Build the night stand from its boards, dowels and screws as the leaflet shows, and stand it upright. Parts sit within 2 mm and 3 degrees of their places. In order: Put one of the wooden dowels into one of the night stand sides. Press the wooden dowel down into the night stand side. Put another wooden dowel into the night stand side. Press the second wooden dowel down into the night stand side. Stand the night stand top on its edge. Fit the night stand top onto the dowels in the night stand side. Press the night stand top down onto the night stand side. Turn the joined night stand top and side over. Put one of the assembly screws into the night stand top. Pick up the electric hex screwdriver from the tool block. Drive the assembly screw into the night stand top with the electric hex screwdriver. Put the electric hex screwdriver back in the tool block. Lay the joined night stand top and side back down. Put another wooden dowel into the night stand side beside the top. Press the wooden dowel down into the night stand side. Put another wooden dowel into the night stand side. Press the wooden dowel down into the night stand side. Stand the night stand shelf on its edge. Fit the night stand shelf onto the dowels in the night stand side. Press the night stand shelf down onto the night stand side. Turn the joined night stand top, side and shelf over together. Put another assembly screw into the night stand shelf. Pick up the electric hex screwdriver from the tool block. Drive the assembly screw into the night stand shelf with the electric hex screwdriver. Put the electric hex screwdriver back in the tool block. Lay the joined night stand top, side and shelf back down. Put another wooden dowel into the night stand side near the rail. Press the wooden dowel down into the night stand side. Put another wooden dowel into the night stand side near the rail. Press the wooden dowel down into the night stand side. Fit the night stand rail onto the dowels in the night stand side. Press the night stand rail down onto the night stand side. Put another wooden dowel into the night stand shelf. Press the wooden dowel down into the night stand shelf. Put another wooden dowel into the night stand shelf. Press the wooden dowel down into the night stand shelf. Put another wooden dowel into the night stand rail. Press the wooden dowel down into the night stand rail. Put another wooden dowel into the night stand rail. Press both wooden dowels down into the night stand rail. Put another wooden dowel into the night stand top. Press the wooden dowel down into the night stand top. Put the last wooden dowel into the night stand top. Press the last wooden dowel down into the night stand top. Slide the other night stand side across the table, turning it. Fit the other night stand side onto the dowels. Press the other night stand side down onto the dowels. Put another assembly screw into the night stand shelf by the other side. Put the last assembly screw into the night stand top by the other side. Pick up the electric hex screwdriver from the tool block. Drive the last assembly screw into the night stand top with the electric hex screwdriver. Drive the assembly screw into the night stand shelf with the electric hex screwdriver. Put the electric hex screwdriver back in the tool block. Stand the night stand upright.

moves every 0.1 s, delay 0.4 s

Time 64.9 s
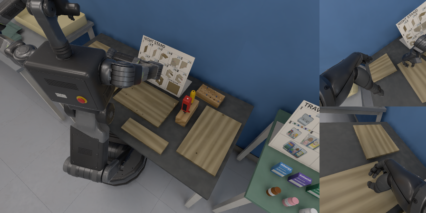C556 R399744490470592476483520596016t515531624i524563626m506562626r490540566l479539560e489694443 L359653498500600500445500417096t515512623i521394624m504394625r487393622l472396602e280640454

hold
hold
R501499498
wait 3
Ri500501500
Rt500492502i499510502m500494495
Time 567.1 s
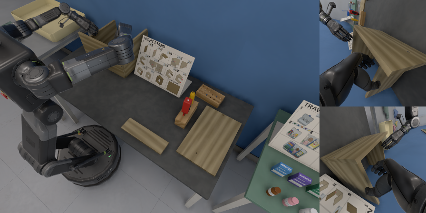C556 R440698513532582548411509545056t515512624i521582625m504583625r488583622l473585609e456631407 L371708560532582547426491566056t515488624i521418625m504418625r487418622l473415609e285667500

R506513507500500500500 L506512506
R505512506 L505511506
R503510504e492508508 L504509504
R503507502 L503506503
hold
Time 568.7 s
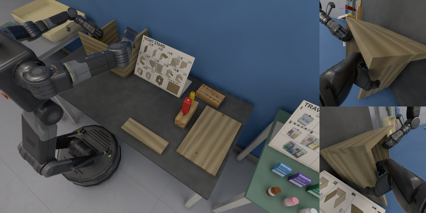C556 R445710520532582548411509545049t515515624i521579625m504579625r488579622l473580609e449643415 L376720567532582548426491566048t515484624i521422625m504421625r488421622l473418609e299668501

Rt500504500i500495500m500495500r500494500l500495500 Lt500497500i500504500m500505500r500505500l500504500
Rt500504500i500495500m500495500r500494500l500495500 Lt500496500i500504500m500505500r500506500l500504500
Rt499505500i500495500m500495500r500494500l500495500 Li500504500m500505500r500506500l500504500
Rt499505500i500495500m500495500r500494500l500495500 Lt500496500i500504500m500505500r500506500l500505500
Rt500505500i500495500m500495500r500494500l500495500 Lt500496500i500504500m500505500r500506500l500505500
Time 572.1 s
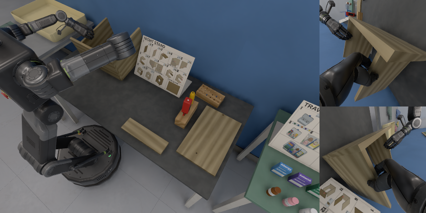C556 R433704502536577552412511545010t517535624i521561626m504558626r487555622l472554609e457623405 L366713551535577553425489566010t518467624i520441625m504443626r487446622l472446609e274670496

R482496473503500499500 L486491479503499497500
R478499467504500498500 L482492474504499497500
R476501465504500498500 L480494472505499496500
R478505465505500498500 L481496472505499496500t496475490r501507497
R480510467504500498500t497526489r501494497 L483499475505500496500
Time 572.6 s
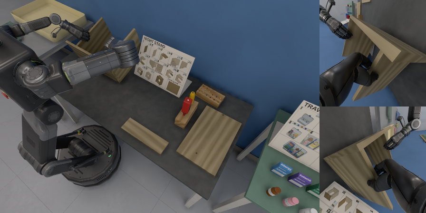C556 R427703493538575555412511546010t517535624i521561626m504558626r487555622l472554609e462626396 L361712543537575555425489565010t518467624i520441625m504443626r487445622l472446609e263669492

R482515469504500498500 L485503476504500497500
R482522469503500498500 L485508477504500497500
R482526469503500498500 L486511477504499497500
R481529470503500498500t503527489 L486512479505499496500t496475489m501511494r502507497
R483528472504500497500 L486513479505499496500
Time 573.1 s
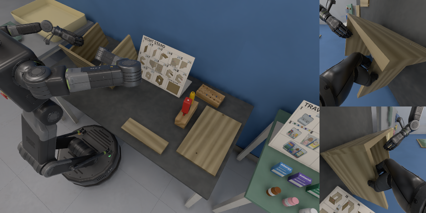C556 R417704479540569560412511547010t514534624i521561626m504558626r487555622l472554609e466641384 L352713531540569560425488565010t517467624i520441625m504442626r487445622l472446609e249664485

R484536472502500498500 L486520479504500497500
R486544472502500497500t508529488m501493496r500496498 L485528478503500498500i501513495m500510495
R501498500500500500500 L502495502499500501500t504472490i501512496r501506497
R502497502 Lt509471489i500513495m500509496r500504498
hold
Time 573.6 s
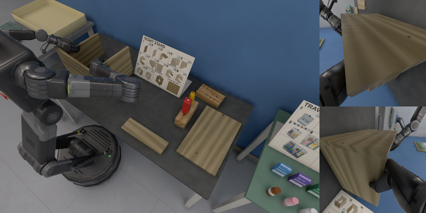C556 R409712468543563565413510548011t509532624i521559626m504557625r488554622l472554609e465656375 L346718521544562565424488563011t512468624i520442625m504443626r487445622l472446609e241659480

R501499500503499498500 L503497502t503473489i499515494
hold
Lt501473489r501505498
hold
Rt504529488m500493497
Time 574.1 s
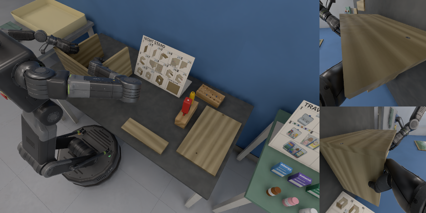C556 R409712467543565563413510549011t512533624i521560626m505558625r487555621l472554609e464657375 L345719521543564564424487564011t513468624i521441625m503443625r487445622l472446609e240658480

Lt499473489
hold
R501502500t503525491i499486495m500494498r501497499 L502500500t498477491i498512495m501508496r501504498
Rt501511497i499494498m500498499r500499500 Lt499490497i499505498m501504498r500502499
Rt500499500i500501500m500501500r500501500 Lt501500500i501500500m500499500r500499500
Ri500501500r500501500l500501500 L501499500t501501500i501498500l500499500
Rt500499500i500502500m500502500r500502500l500503500 Lt500501500i501498500m499498500r500498500l500497500
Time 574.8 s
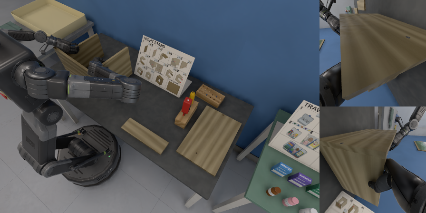C556 R409712467543564564413510549011t513533624i521560626m505558625r487555621l472554609e464657374 L345719521544563564424488564011t513468624i522442625m503443626r487445622l472446609e240658480

Rt500499500i500502500m500503500r500503500l500504500 L500500499500500500500t499501500i500498500m500498500r500497500l500496500
R501501499t500497500i500505500m500505500r500505500l500506500 L500500499t500504500i500496500m500495500r500495500l500494500
Rt502492499i500509499m500510500r500513500l500514500 Lt501508500i499490501m500488500r500486500l500489500
Lt501506500i499492501m500490500r500489500l500486500
Rt502496500i500504500r500509500l500510500 Lt501503500i499495500r500492500l500489500
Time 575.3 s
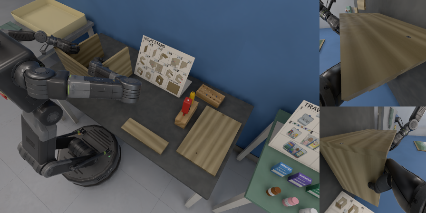C556 R409712468543564564413509549016t512530625i521562626m504559625r487556622l472556609e464657375 L346719521544562565424488563016t514471624i522440625m503441626r487443622l472444609e240658480

Ri500501500 Lm501498500
hold
hold
Rr501500500
Lt500499500
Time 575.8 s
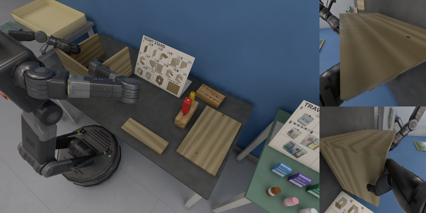C556 R409712468542564564413509548033t514522624i521571626m504570625r487570622l472572609e464657375 L345719521544562565424488563032t514477624i521430626m503430626r487430622l472428610e240658480

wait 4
L502499500
hold
hold
hold
R504498504499500500500 L505497504499500501500
R507496509497501501500 L509495509497501502500
R512494514494502504500 L510496513493503505500
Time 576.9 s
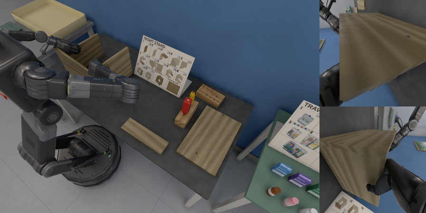C556 R409712468542564564413509548032t515523624i521570625m504570625r488571622l472573609e464657375 L346719521544562565424488563032t515477624i521430625m504429626r487429622l472428610e240658480

R513495515490503507500 L510500514489505508500
R514495515487504508500 L509502513486505511500
R512495514486504508500 L509502511486505510500
R508495509491503506500 L505500507491504507500
Rt500501500 L502500502
L500499499
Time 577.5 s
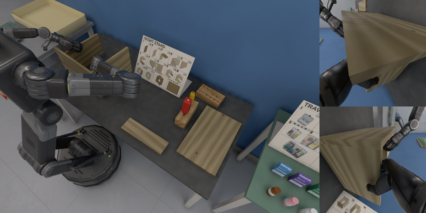C556 R412711472541571558414509550032t515523624i521570625m504570625r488571622l472573609e465651379 L349718525542570558426489567032t515477624i521430625m504429626r487429622l472428609e245663482

R500499498
hold
hold
hold
R501500499
